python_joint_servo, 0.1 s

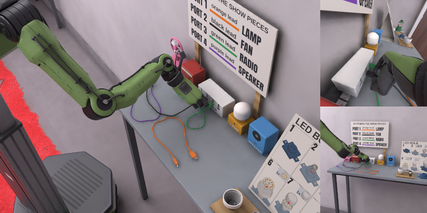R joints 0 43 88 -80 119, 439 -558 28, 40 -13 -91, -31 -95 0, 4, tips 13 33 107, 18 60 108, 7 45 63, -10 43 56. Torso joints 790. Base. Camera -387 -1142 1127, 48 47 -74, 63 -77 -8
arm.servo_j([-0.001, 0.755, 1.537, -1.401, 2.084])
arm.gripper.move(0.004)
arm.move_thumb(0.013, 0.033, 0.107)
arm.move_index(0.018, 0.060, 0.108)
arm.move_middle(0.007, 0.045, 0.063)
arm.move_ring(-0.010, 0.043, 0.056)
torso.move(0.790)
base.move(0.000, 0.000, 0.000)

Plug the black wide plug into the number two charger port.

arm.servo_j([0.019, 0.750, 1.515, -1.389, 2.065])
arm.gripper.move(0.001)
arm.move_thumb(0.018, 0.045, 0.101)
arm.move_index(0.020, 0.048, 0.102)
arm.move_middle(0.007, 0.044, 0.064)
arm.move_ring(-0.010, 0.042, 0.056)
